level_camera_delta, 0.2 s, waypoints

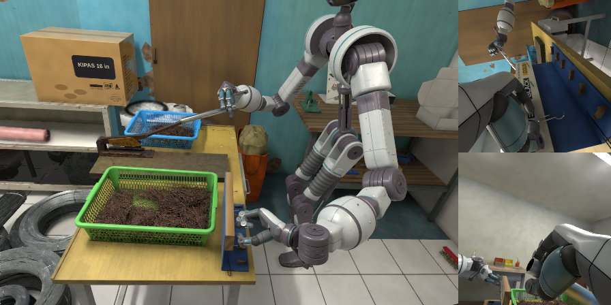R 43 523 1189, 15 48 -87, -34 -80 -50, 25, tips 21 35 153, 30 80 154, 6 81 154. L 74 689 643, -92 39 0, 5 11 -99, 9, tips 24 -37 133, 26 -79 135, 9 -54 92. Base. Camera 816, 4 53 85, 100 -8 0

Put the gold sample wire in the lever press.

R500499500501500500485t500505499i500500500m500500500 L518492500500500500501t500501500i501500500m500500500 B500501500
